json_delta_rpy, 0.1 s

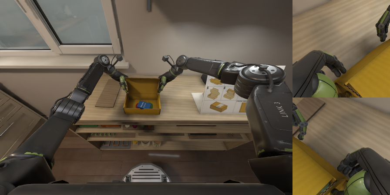R 561 -74 957, -57 42 -71, 82 31 -47, 39, tips 15 19 124, 21 73 125, 4 74 125, -13 73 122, -28 75 109. L 567 115 954, -59 -39 -71, -80 36 48, 38, tips 14 -19 124, 24 -72 125, 6 -73 125, -10 -40 66, -21 -39 60. Base. Head 0 49. Camera 104 0 1406, 66 0 -75, 0 -100 0

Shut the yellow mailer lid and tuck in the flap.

{"right": {"position": {"x": -0.1, "y": 2.2, "z": 1.1}, "rotation": {"roll": 0.4, "pitch": -0.9, "yaw": -1.4}, "grip": 0.35, "thumb": {"thumb_x": 0.0, "thumb_y": -1.1, "thumb_z": 0.1}, "index": {"index_x": 0.0, "index_y": -2.3, "index_z": 0.0}, "middle": {"middle_x": 0.0, "middle_y": -1.2, "middle_z": 0.0}, "ring": {"ring_x": 0.0, "ring_y": -1.6, "ring_z": 0.0}, "little": {"little_x": 0.0, "little_y": -1.6, "little_z": 0.0}}, "left": {"position": {"x": -0.1, "y": -1.6, "z": 0.9}, "rotation": {"roll": -0.4, "pitch": -0.9, "yaw": 1.4}, "grip": 0.36, "thumb": {"thumb_x": 0.0, "thumb_y": 2.1, "thumb_z": 0.0}, "index": {"index_x": 0.0, "index_y": 1.6, "index_z": 0.0}, "middle": {"middle_x": 0.0, "middle_y": 1.6, "middle_z": 0.0}}}
